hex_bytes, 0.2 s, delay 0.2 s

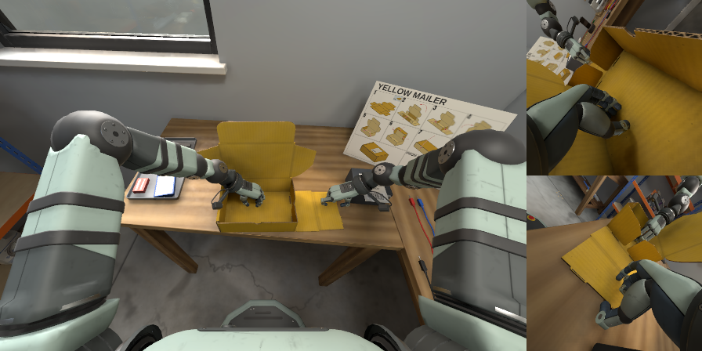R 250 618 351, -6 100 1, -100 -6 2, 29, tips 13 10 91, 13 68 91, 5 36 62, -8 34 55. L -39 608 353, 0 100 3, -100 0 -4, 21, tips 14 -23 104, 18 -56 105, 3 -56 105, -10 -57 102. Base. Head 0 52. Camera 623, 0 78 62, 100 0 0

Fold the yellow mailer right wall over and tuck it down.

7FB7FF844800800800A32800800800800800800800800800800800800800800800800800800BC9800800800800800800800800800800800800800800800800800
